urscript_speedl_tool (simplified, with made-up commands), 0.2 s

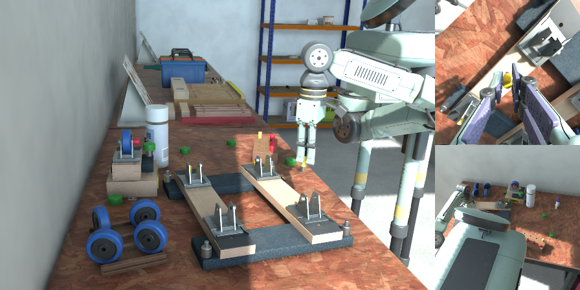R 235 342 982, 0 100 1, -47 1 -88, 12. Base. Camera 513, 1 31 95, 100 -3 0

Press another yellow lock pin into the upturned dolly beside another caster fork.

speedl(in_tool([0.137, 0.196, -0.005, 0.00, -0.01, -0.50]), a=5)
rq_move(254)
set_base([0.000, 0.000, 0.00])
